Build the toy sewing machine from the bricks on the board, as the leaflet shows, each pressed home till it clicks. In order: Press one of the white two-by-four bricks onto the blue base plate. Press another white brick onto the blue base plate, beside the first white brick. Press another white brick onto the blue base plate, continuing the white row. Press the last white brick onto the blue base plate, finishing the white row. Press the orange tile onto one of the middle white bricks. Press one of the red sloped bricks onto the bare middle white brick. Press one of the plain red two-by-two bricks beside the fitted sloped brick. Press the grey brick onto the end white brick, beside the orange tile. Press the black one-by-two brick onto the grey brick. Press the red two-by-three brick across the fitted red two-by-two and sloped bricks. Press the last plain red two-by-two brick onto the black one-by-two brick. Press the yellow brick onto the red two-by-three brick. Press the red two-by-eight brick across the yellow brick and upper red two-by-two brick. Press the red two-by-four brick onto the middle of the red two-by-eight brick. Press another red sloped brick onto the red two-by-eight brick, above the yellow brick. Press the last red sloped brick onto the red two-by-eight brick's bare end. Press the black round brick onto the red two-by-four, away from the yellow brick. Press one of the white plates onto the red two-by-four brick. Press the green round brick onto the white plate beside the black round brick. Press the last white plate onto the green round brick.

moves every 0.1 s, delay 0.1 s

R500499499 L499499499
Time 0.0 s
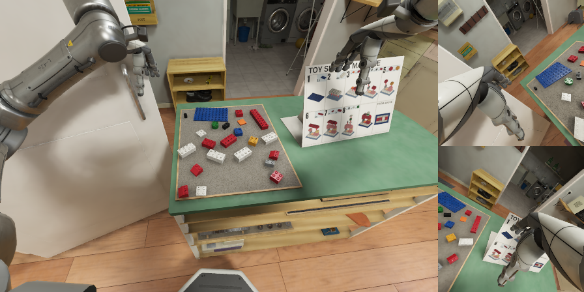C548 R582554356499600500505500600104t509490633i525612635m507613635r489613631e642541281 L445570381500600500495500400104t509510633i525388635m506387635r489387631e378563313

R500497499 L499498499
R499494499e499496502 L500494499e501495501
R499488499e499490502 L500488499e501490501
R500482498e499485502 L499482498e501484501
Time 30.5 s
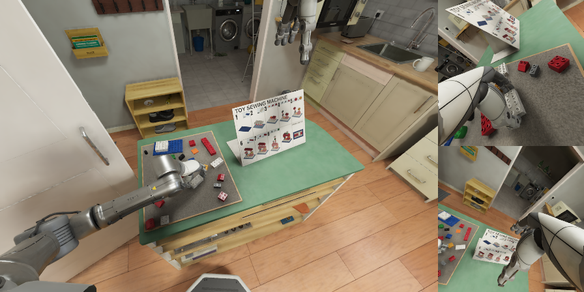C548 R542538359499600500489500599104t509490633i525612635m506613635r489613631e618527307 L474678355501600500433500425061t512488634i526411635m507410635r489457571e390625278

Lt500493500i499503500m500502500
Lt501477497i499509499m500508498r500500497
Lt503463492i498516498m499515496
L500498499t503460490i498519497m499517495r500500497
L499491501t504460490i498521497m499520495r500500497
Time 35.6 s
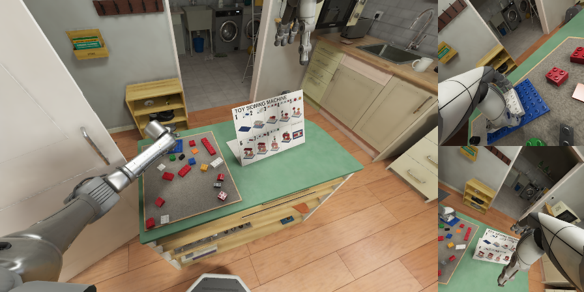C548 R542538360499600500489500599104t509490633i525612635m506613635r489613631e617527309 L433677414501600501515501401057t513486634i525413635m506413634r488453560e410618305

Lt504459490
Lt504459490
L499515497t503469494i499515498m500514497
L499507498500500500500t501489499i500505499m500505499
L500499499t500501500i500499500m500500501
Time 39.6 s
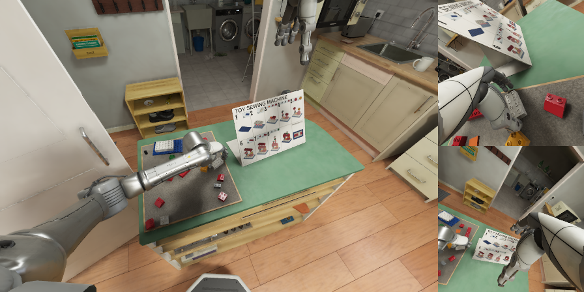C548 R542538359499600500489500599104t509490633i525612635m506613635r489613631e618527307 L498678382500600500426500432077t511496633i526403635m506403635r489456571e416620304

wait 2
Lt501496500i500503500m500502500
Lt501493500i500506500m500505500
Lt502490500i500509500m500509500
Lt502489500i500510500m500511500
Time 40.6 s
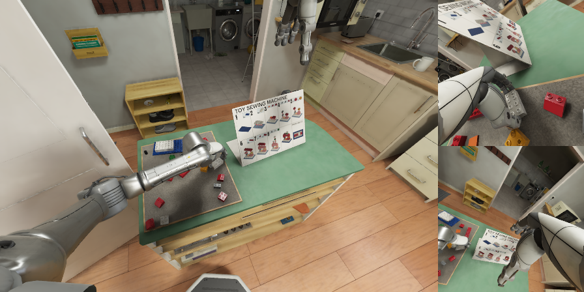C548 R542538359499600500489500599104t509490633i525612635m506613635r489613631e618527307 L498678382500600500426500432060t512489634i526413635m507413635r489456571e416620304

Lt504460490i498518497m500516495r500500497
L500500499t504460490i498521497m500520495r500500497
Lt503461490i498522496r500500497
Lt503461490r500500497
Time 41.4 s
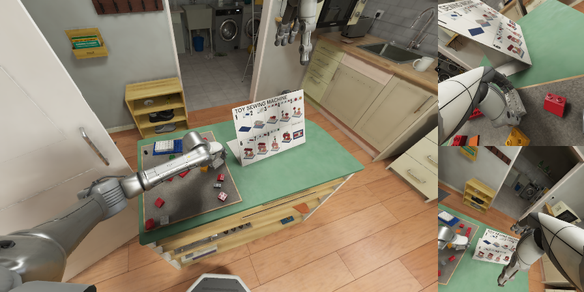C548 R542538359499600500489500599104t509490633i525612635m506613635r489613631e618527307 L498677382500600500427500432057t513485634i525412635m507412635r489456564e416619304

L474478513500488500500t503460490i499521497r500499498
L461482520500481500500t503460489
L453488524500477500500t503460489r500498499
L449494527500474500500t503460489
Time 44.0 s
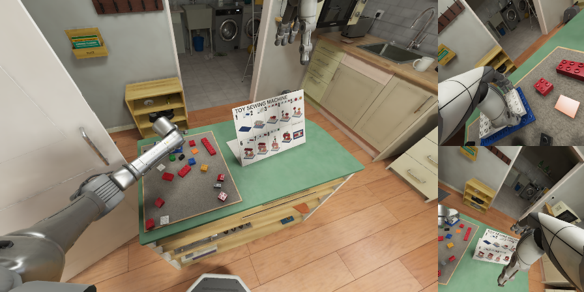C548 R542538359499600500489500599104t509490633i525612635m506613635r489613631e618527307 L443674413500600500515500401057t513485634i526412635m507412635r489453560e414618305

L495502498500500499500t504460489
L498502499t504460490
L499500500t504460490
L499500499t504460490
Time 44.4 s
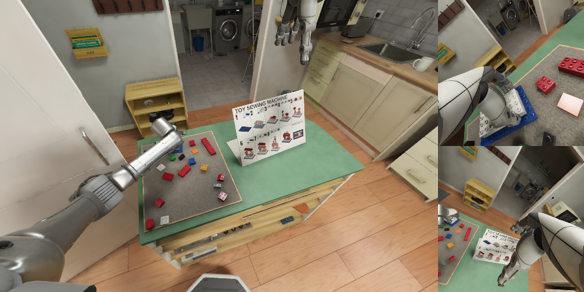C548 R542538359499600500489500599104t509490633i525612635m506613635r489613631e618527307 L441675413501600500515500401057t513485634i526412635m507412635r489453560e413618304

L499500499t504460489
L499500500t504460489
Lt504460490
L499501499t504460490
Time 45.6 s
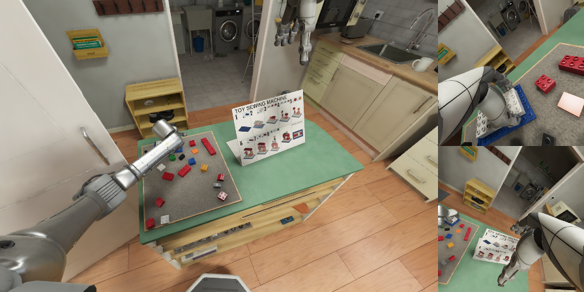C548 R542538360499600500489500599104t509490633i525612635m506613635r489613631e617527308 L441678415500600501514501401057t513486634i526413635m507412635r489453560e415618306

Lt504460490
Lt504460490
Lt504460490
Lt504460490
L499514497t502469494i498515498m500514497
L499506498t501489499i499505500m500505500
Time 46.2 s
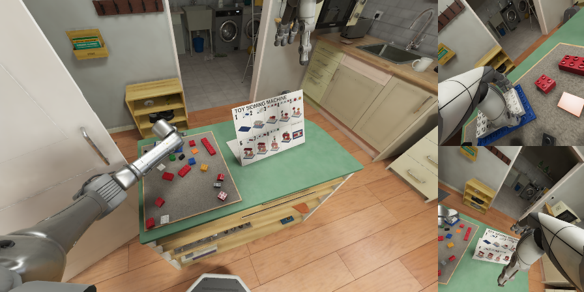C548 R542538360499600500489500599104t509490633i525612635m506613635r489613631e617527309 L441677415500600501514501401057t513486634i526413635m507412634r489453560e415618307

L500499499500500500500t500501500i500499500m500500501
L500497499m500499500
Li500499500
Lt500499500i500499500m500499500
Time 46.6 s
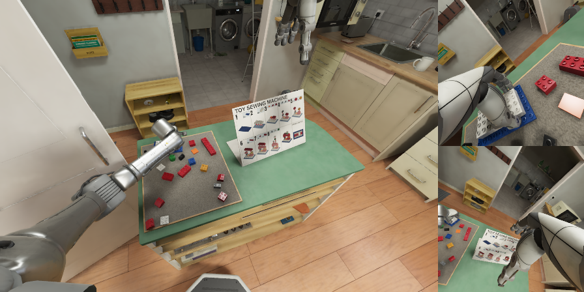C548 R542538359499600500489500599104t509490633i525612635m506613635r489613631e618527306 L441677414500600501515501401062t512489634i526411635m507411635r489453560e415618304

L500496497t500502500i500497500m500497500
L500491498t499506500i500493500m500493500r500502503
L500485499t499508500i500492500m500491500r500503507
L500479500t499505500i500495500m500494500r500503507
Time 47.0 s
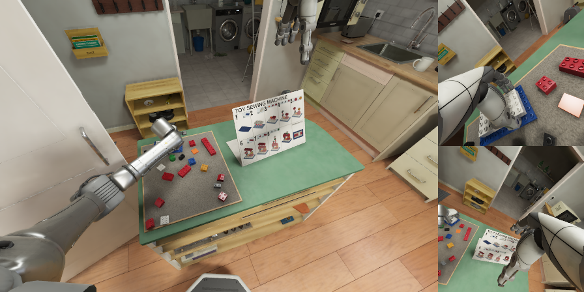C548 R542538359499600500489500599104t509490633i525612635m506613635r489613631e618527307 L441675414500600501515501401070t512492634i526406635m507406635r489454562e414618304

L500477499t500501500i499500500m500499500r500501506
L500484499m500502500r500501504
L500493498i500501500m500503500r500500503
Lt500499500r500500502
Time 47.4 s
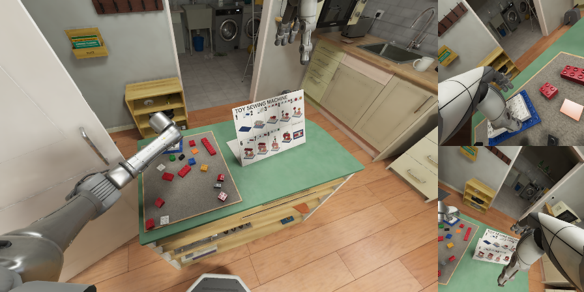C548 R542538359499600500489500599104t509490633i525612635m506613635r489613631e618527307 L441668414500600501515501401075t511495634i525404635m507403635r489457570e412617305

hold
Lr500500501
Lt500501501i499498501m500506499
L500499499t499506501i496492501m499523490
Lt498512500i493489500m499544467
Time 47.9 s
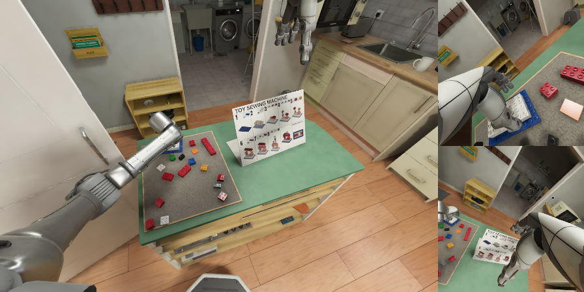C548 R542538359499600500489500599104t509490633i525612635m506613635r489613631e618527307 L441668413500600501515501401073t511495634i525402636m507408634r489456571e411616305

Lt498513499i493488499m500540452
Lt498510498i494492498m501523458
hold
Lm500501492
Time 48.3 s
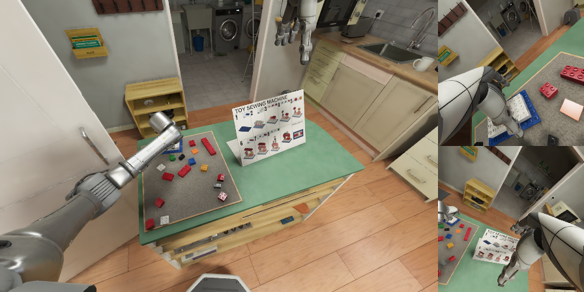C548 R542538359499600500489500599104t509490633i525612635m506613635r489613631e618527307 L441668414500600501514501401071t509508634i518389635m506452588r489456571e411616305

Lm500500498
hold
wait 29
L503495498500503500500t501494501i500506501e497495503
L507492496500508500500t501491501i500510501
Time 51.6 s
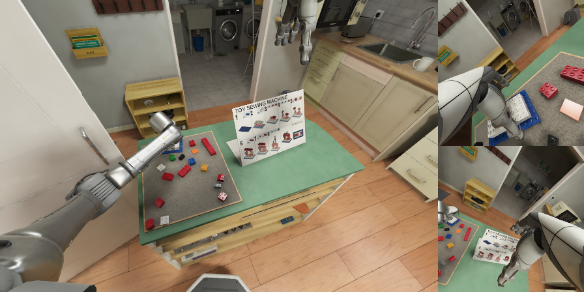C548 R542538359499600500489500599104t509490633i525612635m506613635r489613631e618527307 L441668414500600501514501401073t509510633i516388634m506453581r489456571e411616305

L512492494500515500500t502489501i500512501
L517496492500521500500t502489500i500511500
L522499490500526500500t502489499i500510497
L525501489500529500500t502489495i500511493
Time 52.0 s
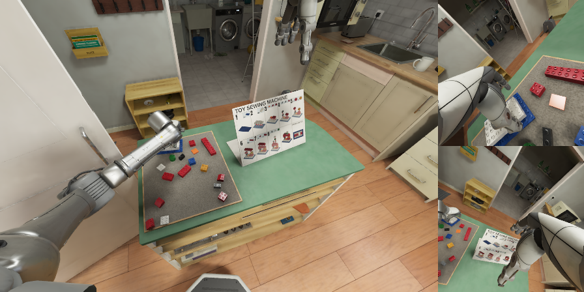C548 R542538359499600500489500599104t509490633i525612635m506613635r489613631e618527307 L447666411500600501490501400052t511496634i516403635m506453581r489456571e408615305

L526504489499530499500t502490492i500510490
L526505489499530499500t502490489i500510491
L526506489500530499500t502491492i500504495
L526508489500530500500t501498496i501504498
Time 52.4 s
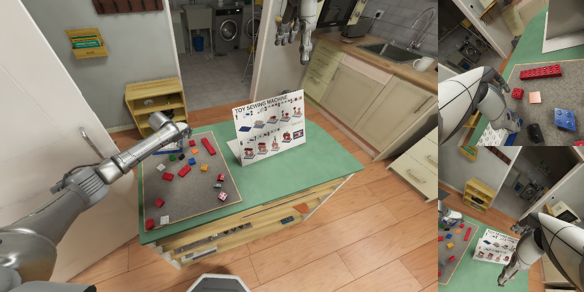C548 R542538359499600500489500599104t509490633i525612635m506613635r489613631e618527307 L458668407500600500450500413031t514483624i516418624m506453581r489456571e404611307

L523510490500527500500t500500499i500503499
L519511491499522500500t500501500i500503500
L513511493499515499500t500498500
L508510496500509499500t501496500
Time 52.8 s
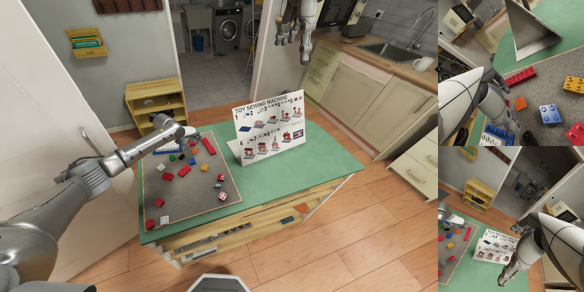C548 R542538359499600500489500599104t509490633i525612635m506613635r489613631e618527307 L467673403499600500423499436028t514482622i517421623m506453581r489456571e407607311

L503507497t500498500i500503499m500500499
L500502498500501500500t500494499i501508498m500500497r500500498
L499499498t500499500i500499500m501500500r500501500
Lm500500501r500500501
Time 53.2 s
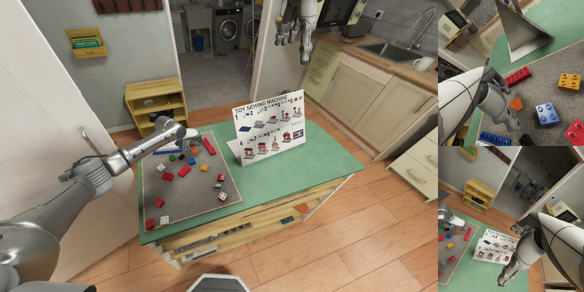C548 R542538359499600500489500599104t509490633i525612635m506613635r489613631e618527307 L468675403500600500420500441021t515477622i517426622m506453579r489456570e409607312

Lr500500501
hold
hold
L500502499t500502500i500499500
L501506499
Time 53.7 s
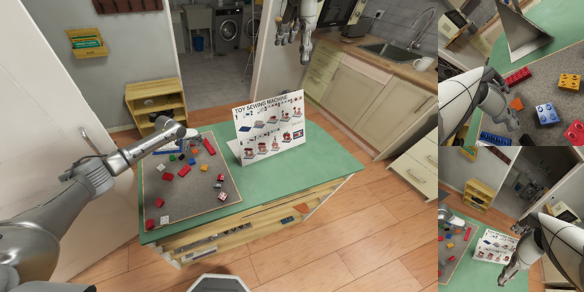C548 R542538359499600500489500599104t509490633i525612635m506613635r489613631e618527307 L468675403500600500420500440025t515478622i517421623m506453580r489457571e409607312

L501512499i500499500
L500515499
L500513498
L500507498
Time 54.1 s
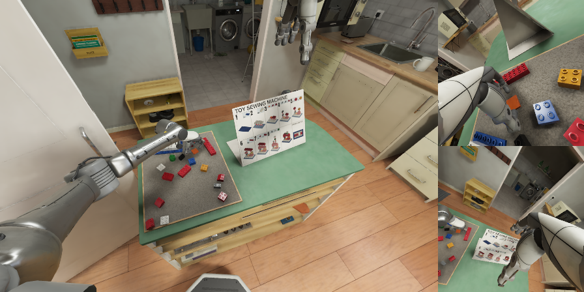C548 R542538359499600500489500599104t509490633i525612635m506613635r489613631e618527307 L468681403500600500420500440027t515479622i517420623m506453580r489457571e411608312

L500502498
hold
hold
L500499499
Lt500498500i500502500
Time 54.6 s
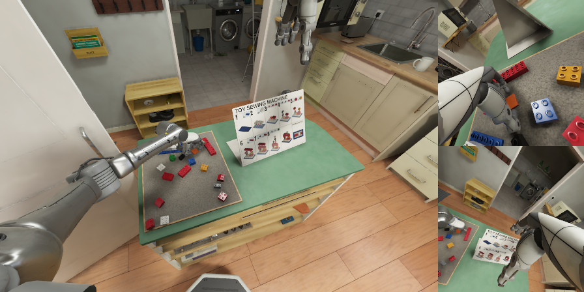C548 R542538359499600500489500599104t509490633i525612635m506613635r489613631e618527307 L468682403500600500420500440027t515479622i517420623m506453580r489457571e412609312

Lt501495500i501505500
Lt501491500i501508500
Lt502489500i501510500
Lt500499500i500501500
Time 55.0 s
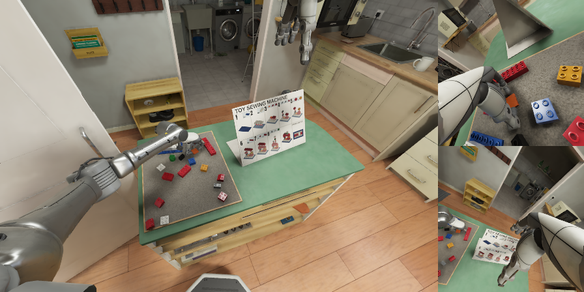C548 R542538359499600500489500599104t509490633i525612635m506613635r489613631e618527307 L468682403500600500420500440018t516473622i518426624m506453580r489457571e412609312

Lt500497499i500504498m500500499r500500499
Lt500497499i501505498m500500497r500500497
Lt500495499i501506498
Lt500496499i500504499m500500497r500500497
Lm500500497r500500497
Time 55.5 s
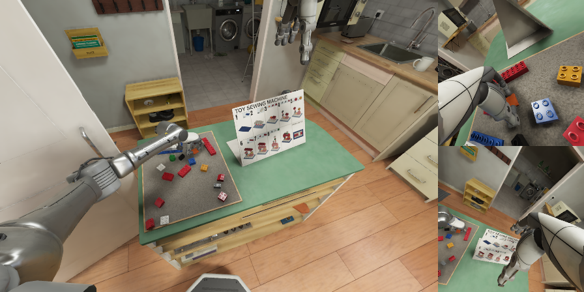C548 R542538359499600500489500599104t509490633i525612635m506613635r489613631e618527307 L468682403500600500420500440013t516471622i518430623m506453578r489457569e412609312

Lt500495499i500503500m500500497
Lt500495499m500500497r500499498
L500498498
L499491499500499500500
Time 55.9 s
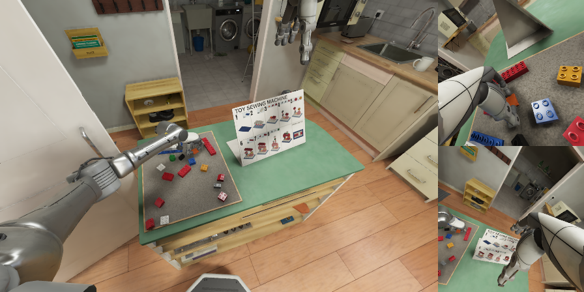C548 R542538359499600500489500599104t509490633i525612635m506613635r489613631e618527307 L468682403500600500420500440013t516471622i518430623m507453574r489456566e412609312

L496484499500497500500t500495499i500505499r500499499
L489477501500492499500t500495499i501506498m500499499
L481476502499487499500t500494499i501507498m500499498r500499498
L474479504499481499500t500493498i501508497m500499497r500499498
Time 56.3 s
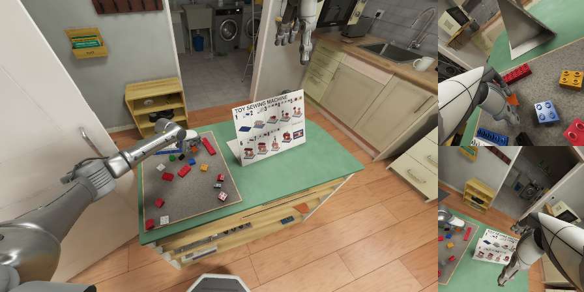C548 R542538359499600500489500599104t509490633i525612635m506613635r489613631e618527306 L466677403500600500423500436013t516470622i518429624m507453573r489455565e408608311

L468484505499476499500t501492498m500500497r500499497
L464489505499473498500
L463492505500473498500t501491498i502509497m500500498r500500498
L462495506500472499500
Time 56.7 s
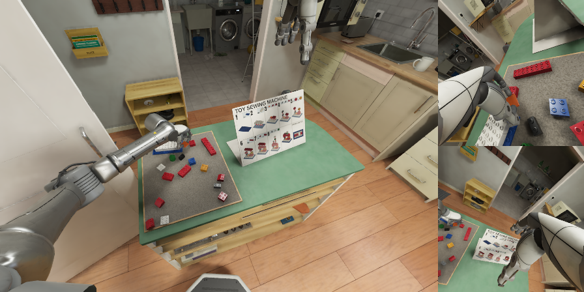C548 R542538359499600500489500599104t509490633i525612635m506613635r489613631e618527307 L454670406503600498447500415013t516470622i518430624m507452570r489454562e401609306

L462497506500472499500e498507492
L463499505500472498500
L464501505500473499500
L469505504500476499500
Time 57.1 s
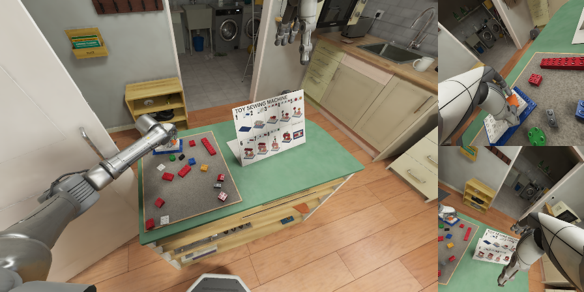C548 R542538359499600500489500599104t509490633i525612635m506613635r489613631e618527307 L438669409506600500485501401013t516470623i519430624m507452568r489454561e399613301

L474507504501480499500
L483508502501487500500
L490509500500492501500
hold
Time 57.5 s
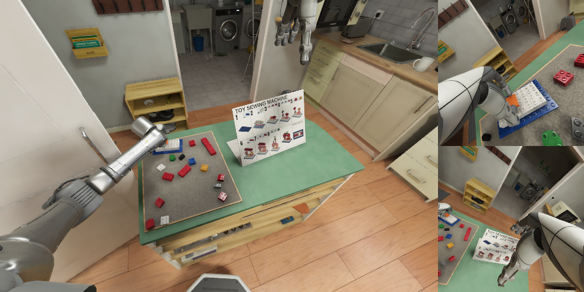C548 R542538359499600500489500599104t509490633i525612635m506613635r489613631e618527307 L428671411508600502513501401013t516470623i519430624m507452568r489454561e401616299

L500502499
hold
hold
hold
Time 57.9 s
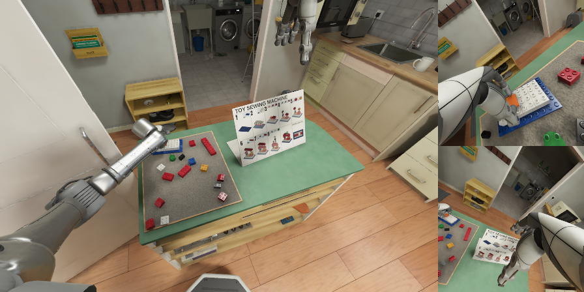C548 R542538359499600500489500599104t509490633i525612635m506613635r489613631e618527307 L427673411507600502516501401013t516470623i519430624m507452568r489454561e402617299

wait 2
L499501499502501496500
L497502500503501493500
L497502500
L499501501501500498500
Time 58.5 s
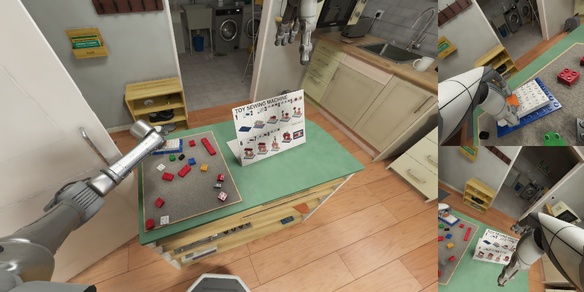C548 R542538359499600500489500599104t509490633i525612635m506613635r489613631e618527307 L426674411512599504515502401013t516470623i519430624m507452568r489454561e401617298

L500501500
L499500499
L500500499
L500500500
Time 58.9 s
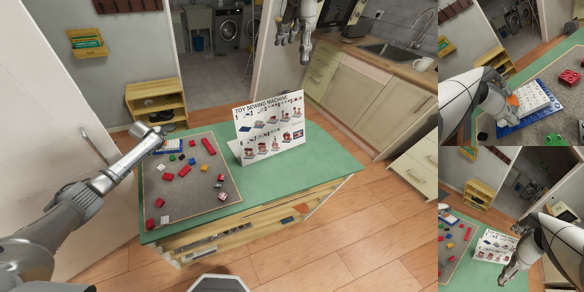C548 R542538359499600500489500599104t509490633i525612635m506613635r489613631e618527307 L426675412514599504515502401013t516470623i519430624m507452568r489454561e401617298

hold
L499501499
L500503498
L501505498
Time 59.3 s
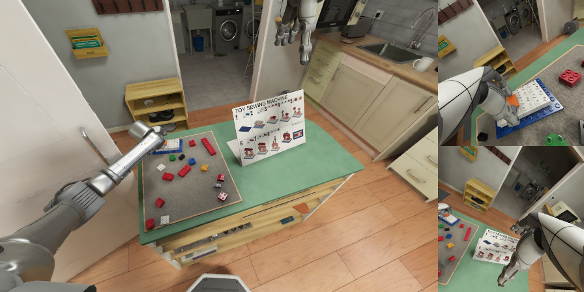C548 R542538359499600500489500599104t509490633i525612635m506613635r489613631e618527307 L426675412514599505515503401013t516470622i519430624m507452568r489454561e401617299

hold
hold
hold
L500501498t501496499i500505498
L500498499500500500500t500499500i500500501
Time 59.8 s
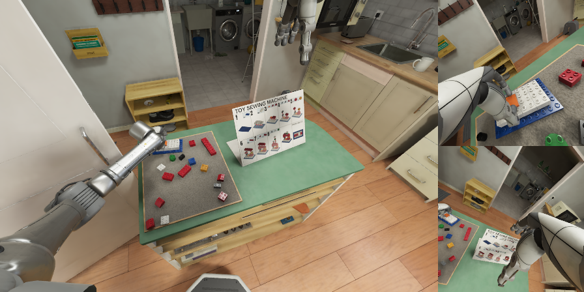C548 R542538359499600500489500599104t509490633i525612635m506613635r489613631e618527307 L426675412514599505515503401013t516470622i519430624m507452568r489454561e402618299

Lt500501500i500499500
Lt500501500
L500497498t500502500i500498500
L500495498t500502500i500498500m500500501r500500501
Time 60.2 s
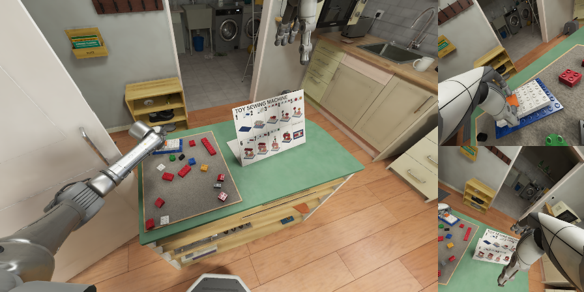C548 R542538359499600500489500599104t509490633i525612635m506613635r489613631e618527307 L426675412514599505515503401014t516471622i519429624m507452568r489454561e401618298

L500494499t499505500i499494500m500501506r500502505
L500493501501500501500t499508500i499492499m500502508r500501506
L497493511503500508500i498493499m500501508r500501506
L495495520505499515500m500500506r500501505
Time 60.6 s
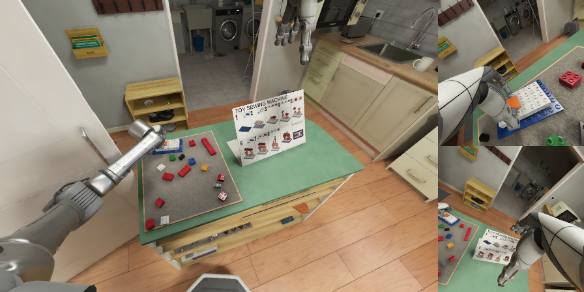C548 R542538359499600500489500599104t509490633i525612635m506613635r489613631e618527307 L425673413512599506515504401023t515477622i518422624m507454575r489455566e401617298

L497500517504499512500t500501500r500501504
L499506506r500501503
L499509499m500500501
L499508498
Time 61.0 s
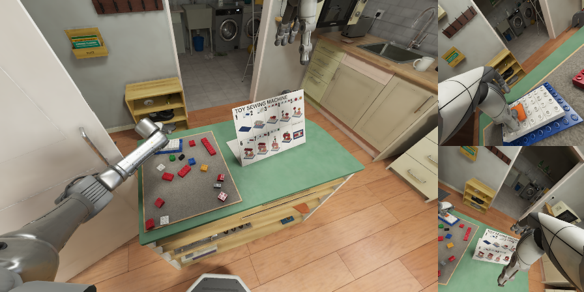C548 R542538359499600500489500599104t509490633i525612635m506613635r489613631e617527306 L424674418499600510515510402027t515479622i517419623m507453579r489457571e406616302

L499510498
L499512499
L500513499
L500515499
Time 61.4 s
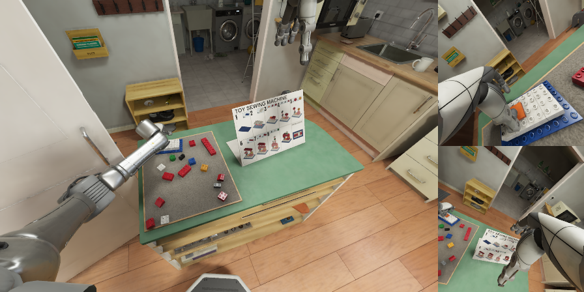C548 R542538360499600500489500599104t509490633i525612635m506613635r489613631e618527308 L423675420499599510515510402026t515479620i517419623m507453580r489457571e407617304

hold
Lt499501504
hold
Lt499502505
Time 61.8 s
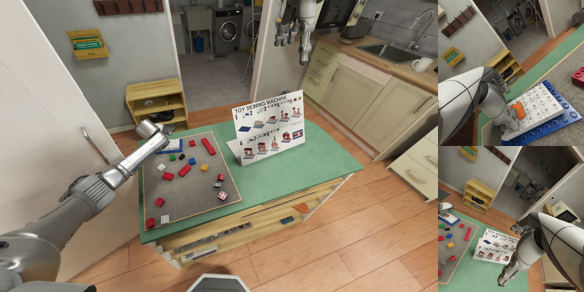C548 R542538360499600500489500599104t509490633i525612635m506613635r489613631e617527309 L423675420499600509515509402026t515478619i517419623m507453580r489457571e408616305

L500513499
L500505498t499502506
L500496498500500500500
L500491499t499504505e493497500
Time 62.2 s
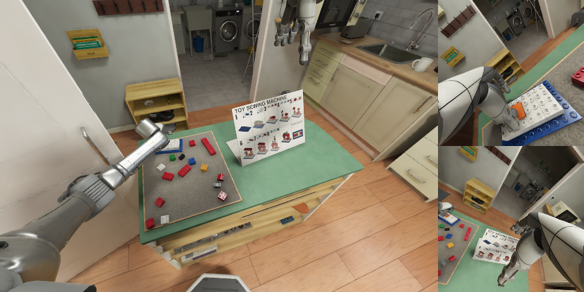C548 R542538360499600500489500599104t509490633i525612635m506613635r489613631e617527308 L423675420499600509515509402025t515478621i517419623m507453580r489457571e407616305

L500488498
L500484497
L500480497t500499498
L500477498t501498497
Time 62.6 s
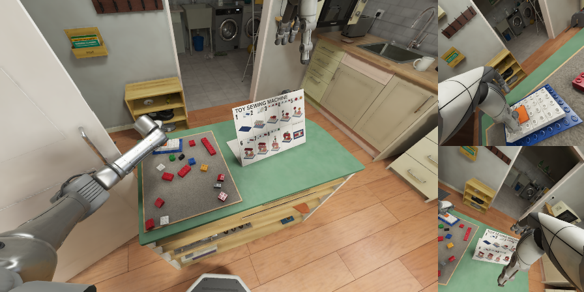C548 R542538359499600500489500599104t509490633i525612635m506613635r489613631e618527306 L424669418499600509515509402029t514482626i517419623m507453580r489457571e404615302

L500477499
L500485500t500499498
hold
hold
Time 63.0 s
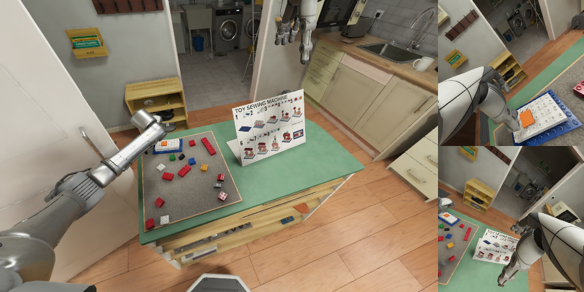C548 R542538359499600500489500599104t509490633i525612635m506613635r489613631e618527307 L424662418499600509515509402027t515479622i517419623m507453580r489457571e402613303

L500499498
hold
Lt499502503i500496505m500500505
Lt497510509i502486511m499498522
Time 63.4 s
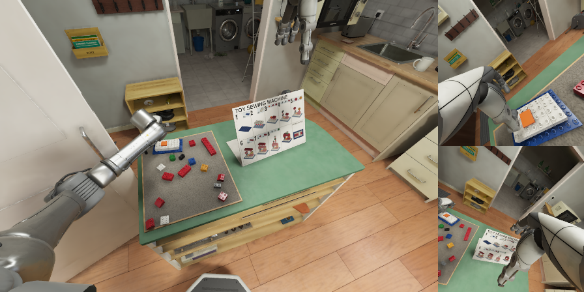C548 R542538359499600500489500599104t509490633i525612635m506613635r489613631e618527307 L424662418499600509515509402026t515479622i517419623m507453580r489457571e402613303

Lt495522512i506476512m499475545
Lt495525508i506478507m500442548
Lt497520502i506485501m501439531
Li504493499m501463510
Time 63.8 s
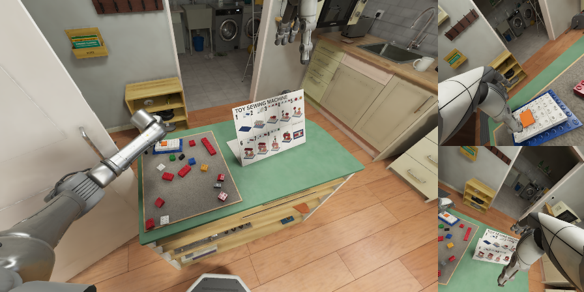C548 R542538359499600500489500599104t509490633i525612635m506613635r489613631e618527307 L424662418499600509515509402082t510503635i522393636m506416632r489457571e402613303

Lt499505499m501483500
hold
L500498497t500499500i501500500m500502500
L501495491500499500500t501494501i501503500m500509500
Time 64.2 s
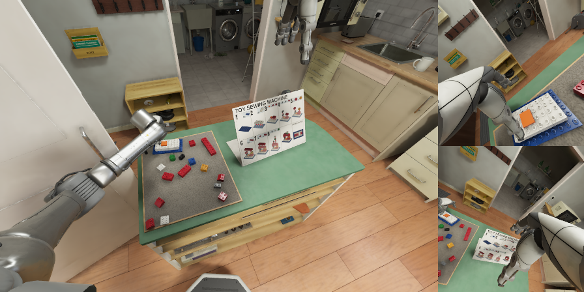C548 R542538359499600500489500599104t509490633i525612635m506613635r489613631e618527307 L424662418499600509515509402104t509510633i525389635m507388635r489457571e402613303

L502493483t501491501i500507500m500512500
L503494468499498500500t502490500i500508499m500511500
L504497454499497500500t502490500m500511500
L504499444499496499500t502491500i500505499m500511500e481516464
